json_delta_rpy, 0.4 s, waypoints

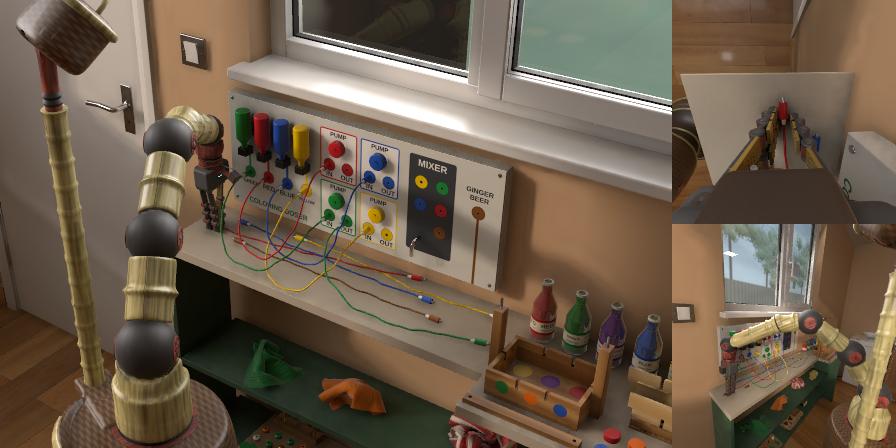R 477 583 21, 5 3 -100, 91 41 6, 20. Base. Camera -512 -1530 1346, 47 73 -50, 84 -54 0

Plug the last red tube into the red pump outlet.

{"arm": {"position": {"x": 0.0, "y": -0.7, "z": -1.9}, "rotation": {"roll": 0.0, "pitch": 0.1, "yaw": 0.0}, "grip": 0.08}, "base": {"forward": 0.2, "left": 0.0, "turn_left": 0.0}}
